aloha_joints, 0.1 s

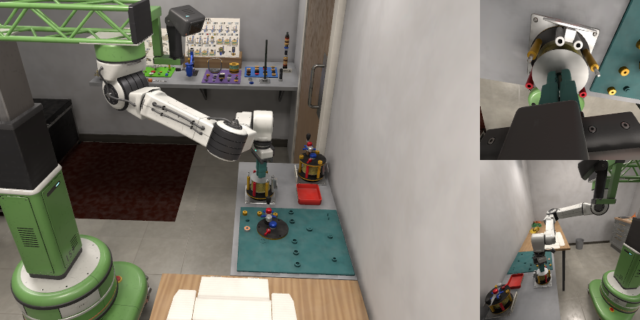R joints 30 80 -110 118 71 -78 65, 751 170 103, 0 0 -100, 44 -90 0, 7. Torso joints 490. Base. Camera 784 -1064 897, -8 86 -51, 100 10 1
[0.526, 1.388, -1.927, 2.058, 1.236, -1.353, 1.142, 0.07, 0.490, 0.000, 0.000, 0.000]

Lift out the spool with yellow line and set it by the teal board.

[0.532, 1.417, -1.886, 2.089, 1.276, -1.381, 1.149, 0.00, 0.490, 0.000, 0.000, 0.000]
